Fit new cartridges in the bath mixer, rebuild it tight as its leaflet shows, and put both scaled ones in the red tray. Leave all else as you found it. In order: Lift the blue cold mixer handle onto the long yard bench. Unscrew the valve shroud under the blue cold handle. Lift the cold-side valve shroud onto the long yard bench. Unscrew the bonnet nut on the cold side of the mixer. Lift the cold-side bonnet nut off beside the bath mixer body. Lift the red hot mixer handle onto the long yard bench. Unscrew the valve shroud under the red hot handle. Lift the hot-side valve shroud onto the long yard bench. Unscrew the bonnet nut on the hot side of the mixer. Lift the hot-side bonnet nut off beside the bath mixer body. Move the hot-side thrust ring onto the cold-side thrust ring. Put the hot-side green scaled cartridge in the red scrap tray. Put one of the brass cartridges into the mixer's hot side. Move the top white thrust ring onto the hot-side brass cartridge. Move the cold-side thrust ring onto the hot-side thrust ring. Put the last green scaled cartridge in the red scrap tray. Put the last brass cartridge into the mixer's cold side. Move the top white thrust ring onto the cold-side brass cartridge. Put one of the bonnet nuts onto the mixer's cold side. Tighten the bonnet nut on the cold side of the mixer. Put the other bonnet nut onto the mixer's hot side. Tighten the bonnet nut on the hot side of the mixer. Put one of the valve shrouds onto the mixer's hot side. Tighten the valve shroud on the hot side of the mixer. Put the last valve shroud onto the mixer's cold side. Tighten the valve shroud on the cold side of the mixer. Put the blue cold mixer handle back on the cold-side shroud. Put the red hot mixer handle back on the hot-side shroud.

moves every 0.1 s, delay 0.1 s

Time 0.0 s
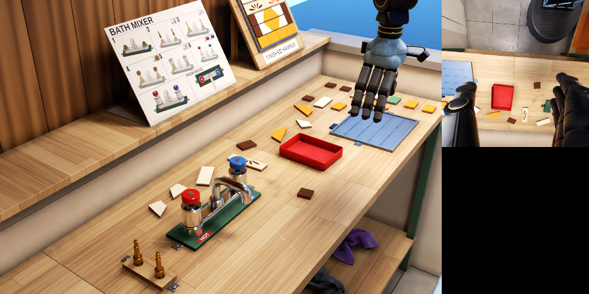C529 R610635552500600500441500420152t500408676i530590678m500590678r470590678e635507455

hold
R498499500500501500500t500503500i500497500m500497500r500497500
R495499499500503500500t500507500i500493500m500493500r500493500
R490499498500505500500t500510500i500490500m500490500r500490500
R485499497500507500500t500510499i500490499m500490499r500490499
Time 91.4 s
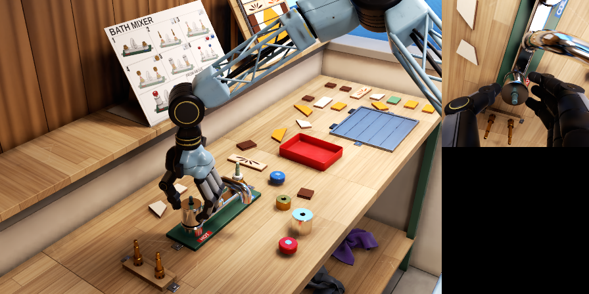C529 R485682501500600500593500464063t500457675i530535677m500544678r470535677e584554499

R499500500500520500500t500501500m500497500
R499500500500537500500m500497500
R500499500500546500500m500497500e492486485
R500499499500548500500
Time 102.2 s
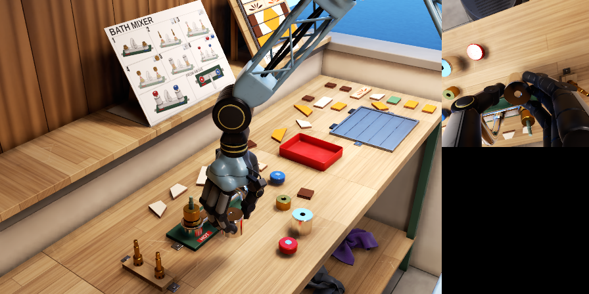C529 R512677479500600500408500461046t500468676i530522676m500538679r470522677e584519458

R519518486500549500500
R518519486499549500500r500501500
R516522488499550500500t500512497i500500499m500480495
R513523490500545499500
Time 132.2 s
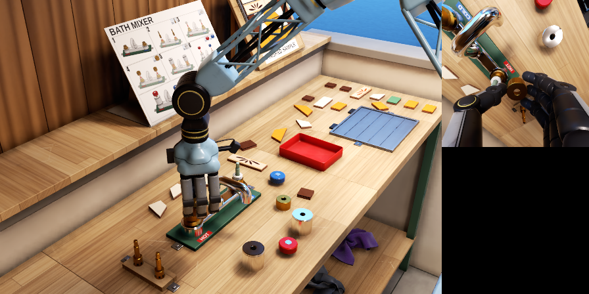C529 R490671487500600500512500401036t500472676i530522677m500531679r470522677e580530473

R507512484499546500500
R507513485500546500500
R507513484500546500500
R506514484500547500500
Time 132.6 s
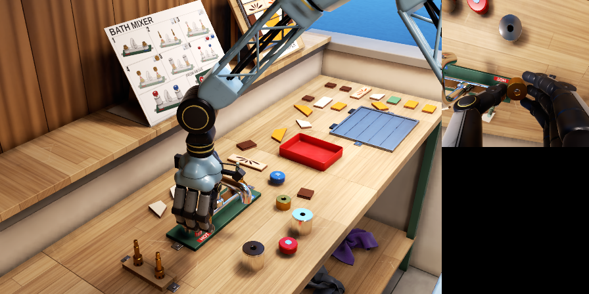C529 R492677481500600500448500415036t500472676i530522677m500531679r470522677e574527464

R507514485500547500500
R506515486500547500500
R507516486499548500500m500487496
R506517486499549500500
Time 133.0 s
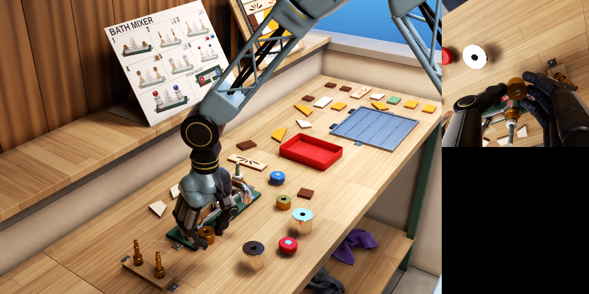C529 R495683475500600500406500467036t500472676i530522677m500531679r470522677e568525454

R506518487500549500500
R505519488500551500500
R504521490500552500500
R503520495500538500500
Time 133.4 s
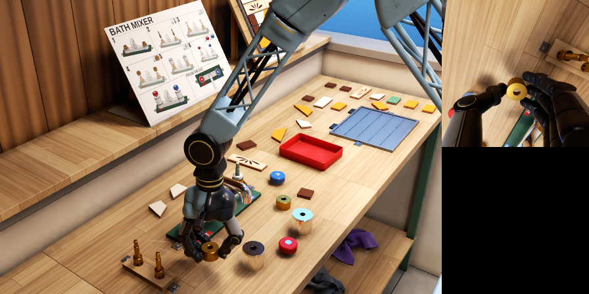C529 R497691469500600500408500539036t500472676i530522677m500531679r470522677e560526445

R501518498500517500500m500488497
R501513500500504500500t500503499m500495499
R500508500t500499500m500501500
R500503499i500501500r500501500
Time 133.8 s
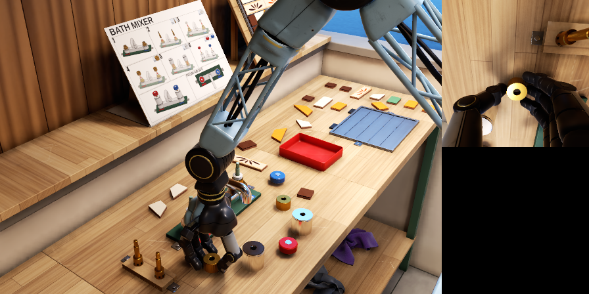C529 R498698469500600500421500561037t500472676i530522677m500532679r470522677e554530442

R500501500t500499500
Rt500499500i500502500m500501500r500502500
R500500500t500498500i500503500m500502500r500503500
Rt500494500i500507501m500505500r500507501
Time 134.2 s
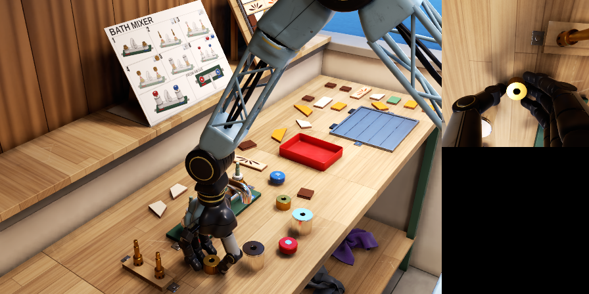C529 R498699468500600500420500561040t500470676i530523677m500533679r470524677e553531442

Ri500509501m500503499r500508501
Rm500500499r500507501
Rt500499500i500503500m500497499r500503501
R500496500t500497500i500505500m500500499r500504501
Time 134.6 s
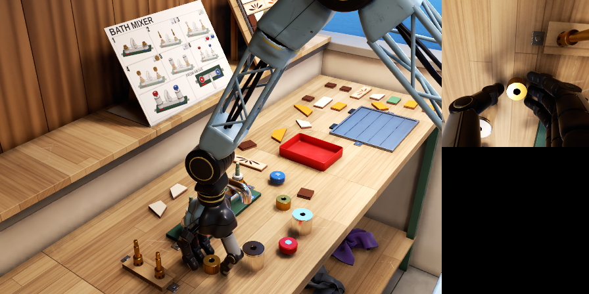C529 R497699468500600500420500560048t500465676i530531678m500536678r470531678e553531442

R500491500i500504500r500504500
R500484500t500498500m500501500r500503500
R500479500t500501500i500499500r500499500
R499469504t500505500i500495500m500496500r500495500
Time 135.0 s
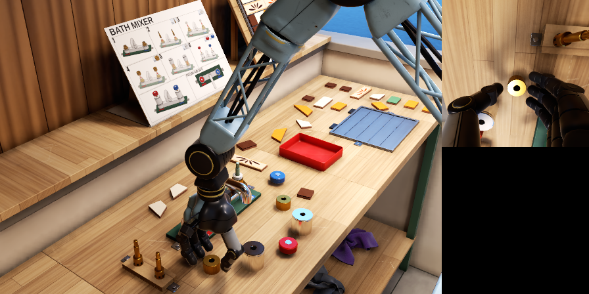C529 R497694468500600500420500560050t500463676i530535678m500536678r470535678e555529441

R497458509
R492452521501500501500t500504500i500496500m500496500
R487453532t500501500i500499500m500500501r500499500
R482460543t500505499i500498500m500498500r500497500
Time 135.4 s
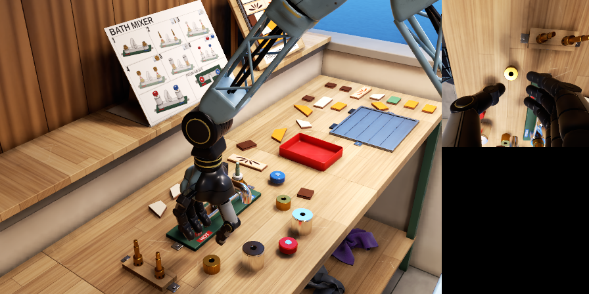C529 R494674476498600501420498560041t500467676i530530678m500532678r470530678e565520439

R479468550500500500500t500501500i500499500r500499500
R479483552501500501500t500502500
R480500550t500499500m500498500
R485516535501500501500
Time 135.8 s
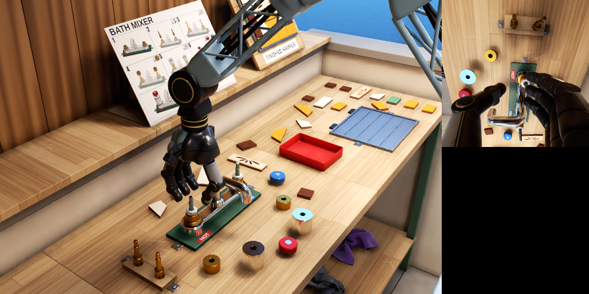C529 R487666494498600501420497560038t500469676i530529678m500531678r470529678e566522444

R493526516
R499521502
R501510498
hold
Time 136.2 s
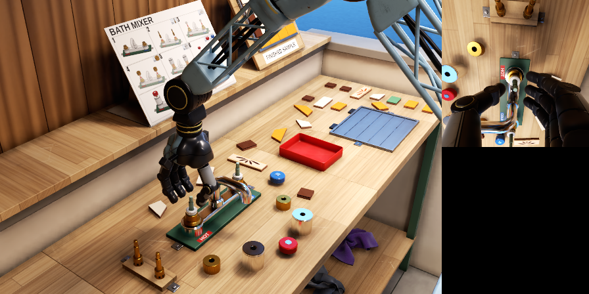C529 R484674501498600502420497560037t500468676i530529678m500529678r470529678e560529451

hold
R500508500
R500518500t500501500i500499500m500499500r500498500
R500523500t500504500i500496500m500495500r500495500
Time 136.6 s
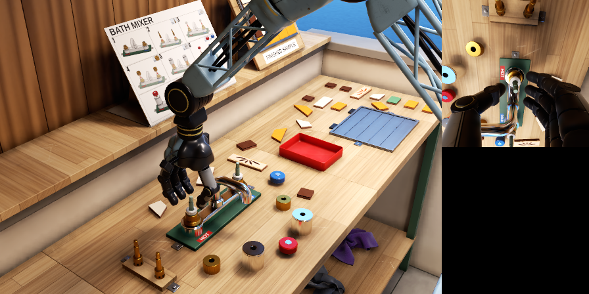C529 R484676501497600502420496560037t500468676i530529678m500529678r470529678e559530451

R500520500i500496500
R500512500t500504500i500496500m500495500r500495500
Rt500504500i500496500m500495500r500495500
Rt500504500i500496500
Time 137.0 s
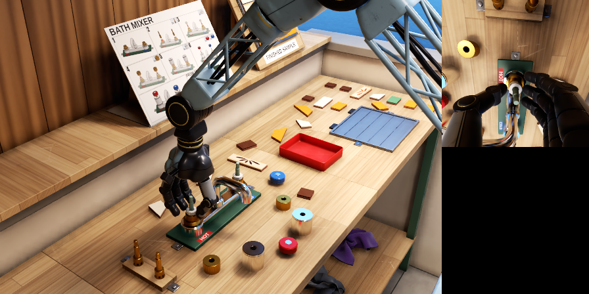C529 R484683501497600502420497560027t500473675i530524678m500523678r470523678e556533453

Rt500504500i500496500
R500498500t500503499i500499499m500498499
R500490500t500510496i500496498m500493497r500495498
R500481500t500515494i500494498m500490497r500492497
